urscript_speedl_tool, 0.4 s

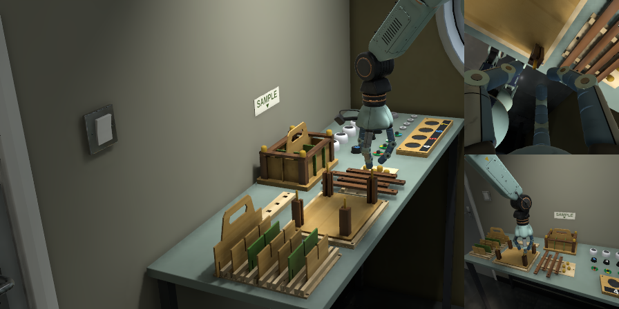R 326 634 1590, -1 100 -3, 50 3 87, 32, tips 0 -37 146, 15 9 147, -15 8 147. Base. Camera 772, -3 35 94, 100 8 0

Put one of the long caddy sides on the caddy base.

speedl(in_tool([0.000, -0.002, -0.020, 0.00, 0.00, 0.00]), a=5)
rq_move(200)
set_thumb([0.000, 0.007, 0.000])
set_index([0.000, 0.000, 0.000])
set_middle([0.000, 0.000, 0.000])
set_base([0.000, 0.000, 0.000])
